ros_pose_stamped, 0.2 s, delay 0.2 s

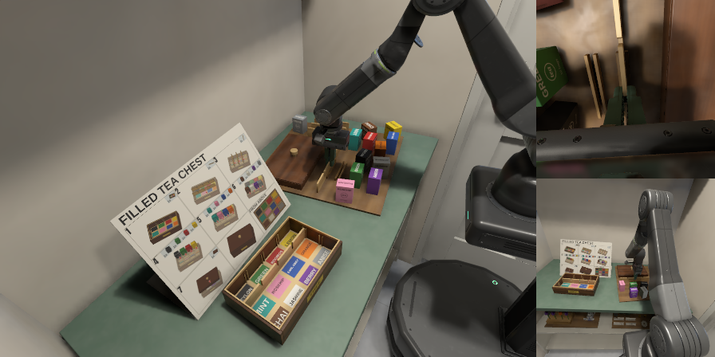R 584 -31 44, 0 0 -100, 100 0 0, 4. Base. Camera 348 755 667, 41 -65 -64, -89 -45 -11
pose: {position: {x: 0.5837, y: -0.0306, z: 0.0442}, orientation: {x: -0.709, y: -0.706, z: -0.001, w: 0.001}}
gripper: {position: 0.0042}
base: {forward: 0.0000, left: 0.0000, turn_left: 0.000}

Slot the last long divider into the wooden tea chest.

pose: {position: {x: 0.5836, y: -0.0299, z: 0.0854}, orientation: {x: -0.709, y: -0.706, z: -0.001, w: 0.000}}
gripper: {position: 0.0002}
base: {forward: 0.0001, left: -0.0001, turn_left: 0.000}
